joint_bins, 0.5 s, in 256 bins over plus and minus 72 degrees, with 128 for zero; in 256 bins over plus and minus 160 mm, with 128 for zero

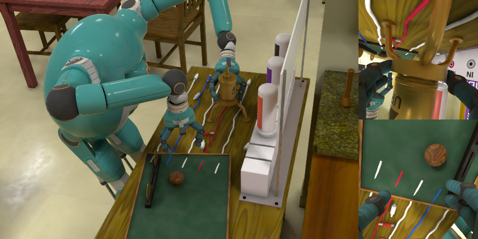R joints 135 92 -103 113 -70 83 13, 454 -308 118, 1 1 -100, -85 -53 -1, 76, tips 0 -47 145, 12 46 146, -12 46 147. L joints -57 145 67 111 29 10 -17, 497 20 84, 27 -85 -45, 92 36 -14, 71, tips 0 42 147, 12 -40 149, -12 -51 147. Torso joints 407. Base. Camera 901 -1252 1046, -34 71 -62, 93 37 -9

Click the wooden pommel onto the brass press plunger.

117 139 127 127 122 123 78 153 128 128 128 128 128 128 128 128 128 128 128 128 128 128 128 128 113 128 128 128 128 128 128 128 128 128 128 128 128 128
